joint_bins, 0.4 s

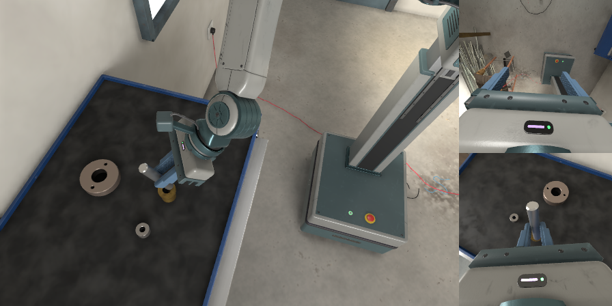R joints -40 128 93 -114 44 -75, 594 -689 97, 33 -58 -75, -86 -51 2, 18. L joints -11 146 119 139 -55 19, 451 377 237, 0 0 -100, 0 -100 0, 110. Torso joints 768. Camera 817 -507 635, -50 -11 -86, -27 96 4

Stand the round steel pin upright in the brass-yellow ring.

128 128 128 128 128 128 0 128 128 128 128 128 128 255 128
